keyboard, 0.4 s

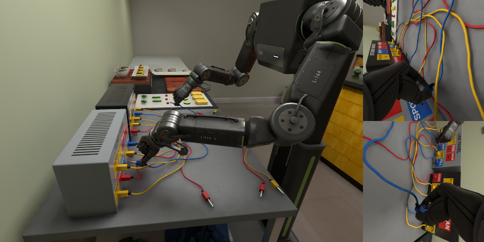R -14 360 948, -44 81 40, -53 12 -84, 3, tips 13 28 104, 13 50 105, 6 38 53, -8 35 48, -18 34 44. L -123 415 537, -56 80 -22, 13 -18 -98, 3, tips 14 -28 104, 15 -49 105, 6 -38 52, -9 -36 47, -18 -35 43. Base. Camera 460, 1 44 90, 100 -2 0

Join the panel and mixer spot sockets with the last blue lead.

R> a65 r8 s43 i1 q16 x3 L> x3
